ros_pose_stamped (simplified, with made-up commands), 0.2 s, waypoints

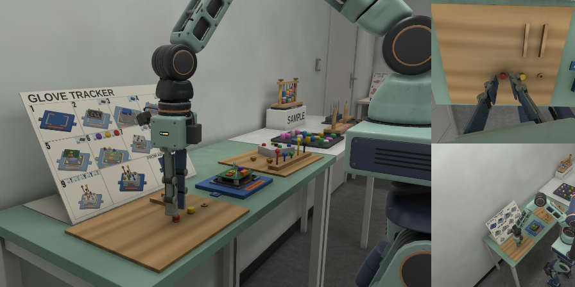R 399 275 869, 1 0 -100, 27 -96 0, 28. Base. Camera -53 812 1147, 54 -82 -22, -83 -55 1
pose: {position: {x: 0.3985, y: 0.2747, z: 0.8695}, orientation: {x: 0.990, y: 0.139, z: 0.005, w: 0.000}}
gripper: {position: 0.0281}
base: {forward: 0.0000, left: 0.0000, turn_left: 0.000}

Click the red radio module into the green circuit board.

pose: {position: {x: 0.3985, y: 0.2747, z: 0.8555}, orientation: {x: 0.991, y: 0.137, z: 0.006, w: 0.002}}
base: {forward: 0.0001, left: 0.0005, turn_left: 0.000}
